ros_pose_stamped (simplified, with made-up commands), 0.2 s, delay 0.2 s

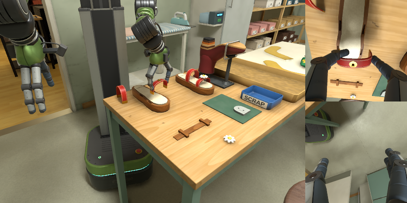R 662 -164 212, 0 0 -100, 100 0 0, 126, tips 0 -75 146, 12 74 147, -12 74 147. L 434 212 101, 1 0 -100, -47 88 -1, 61, tips 0 42 145, 12 -24 145, -12 -50 146. Base. Camera 1189 25 455, -85 17 -50, 21 98 -1
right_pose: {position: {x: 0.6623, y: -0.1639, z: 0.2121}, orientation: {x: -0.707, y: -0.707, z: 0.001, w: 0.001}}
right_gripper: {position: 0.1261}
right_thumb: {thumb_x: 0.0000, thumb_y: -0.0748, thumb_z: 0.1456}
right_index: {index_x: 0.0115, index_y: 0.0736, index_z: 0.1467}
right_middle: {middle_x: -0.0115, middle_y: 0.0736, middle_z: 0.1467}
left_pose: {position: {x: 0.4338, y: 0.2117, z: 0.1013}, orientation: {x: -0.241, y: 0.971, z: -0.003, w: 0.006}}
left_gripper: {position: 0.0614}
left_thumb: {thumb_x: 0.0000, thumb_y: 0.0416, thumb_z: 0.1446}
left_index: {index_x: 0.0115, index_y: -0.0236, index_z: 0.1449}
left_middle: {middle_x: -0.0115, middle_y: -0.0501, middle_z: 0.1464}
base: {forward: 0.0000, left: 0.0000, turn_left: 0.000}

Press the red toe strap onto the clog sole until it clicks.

right_pose: {position: {x: 0.6626, y: -0.1642, z: 0.2118}, orientation: {x: -0.707, y: -0.707, z: 0.001, w: 0.000}}
left_pose: {position: {x: 0.4547, y: 0.1968, z: 0.0841}, orientation: {x: -0.219, y: 0.976, z: 0.001, w: 0.002}}
left_gripper: {position: 0.0464}
left_thumb: {thumb_x: 0.0000, thumb_y: 0.0155, thumb_z: 0.1398}
left_index: {index_x: 0.0115, index_y: -0.0214, index_z: 0.1437}
left_middle: {middle_x: -0.0115, middle_y: -0.0101, middle_z: 0.1394}
base: {forward: -0.0001, left: 0.0000, turn_left: 0.000}
